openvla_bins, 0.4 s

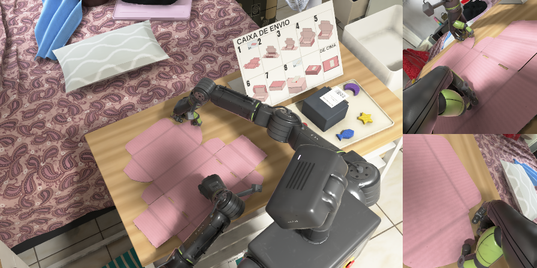R -49 -38 1689, 20 61 77, -90 -18 38, 26, tips 16 19 107, 17 75 107, 6 43 74, -10 40 66, -22 39 60. L 47 197 1497, -2 43 90, 45 81 -38, 0, tips 13 -57 118, 21 -41 121, 5 -40 120, -10 -43 56, -22 -42 51. Base. Camera 1347, -5 -58 -81

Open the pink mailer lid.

130 130 125 128 128 128 67 128 128 128 128 128 128 128 128 128 128 128 128 128 128 128 128 128 128 128 128 128 0 128 128 128 128 128 128 128 128 128 128 128 128 128 128 128 128 128 128
